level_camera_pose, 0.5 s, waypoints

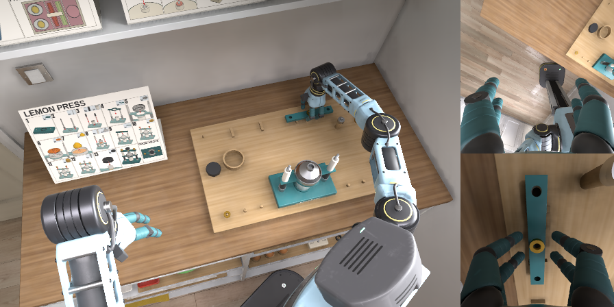R 318 1140 778, 0 100 -1, 25 -1 -97, 43, tips 18 -29 131, 19 29 131, -19 29 131, -19 -29 131. L -202 660 138, 0 100 0, 72 0 69, 112, tips 19 66 131, 19 -66 131, -19 -66 131, -19 66 131. Base. Camera 2047, 0 89 46, 100 0 0
R579785445500600499525499403043t500500500i500500500m500500500r500500500 L450665285500600500572500569112t500500500i500500500m500500500r500500500 B500500500

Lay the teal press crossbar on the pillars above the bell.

R579788445500600500525500403029t500509500i500491500m500491500r500508501
